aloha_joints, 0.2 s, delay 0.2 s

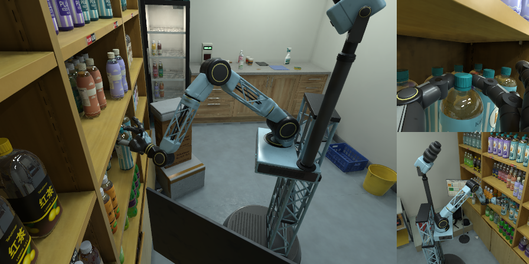R joints -22 49 17 102 44 -90 59, 868 301 1237, 94 -29 20, -29 -96 0, 23, tips 0 -24 175, 30 94 176, 0 22 178, -30 95 176. Torso joints 611. Base. Camera 274 1145 1832, 19 -83 -52, -97 -24 3
[-0.388, 0.853, 0.293, 1.782, 0.767, -1.569, 1.036, 0.15, 0.000, -0.024, 0.175, 0.030, 0.094, 0.176, 0.000, 0.022, 0.178, -0.030, 0.095, 0.176, 0.611, 0.000, 0.000, 0.000]

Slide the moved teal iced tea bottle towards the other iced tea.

[-0.421, 0.933, 0.304, 1.586, 0.976, -1.671, 0.888, 0.06, 0.000, -0.001, 0.165, 0.030, 0.094, 0.176, 0.000, -0.016, 0.159, -0.030, 0.095, 0.176, 0.612, 0.000, 0.000, 0.000]
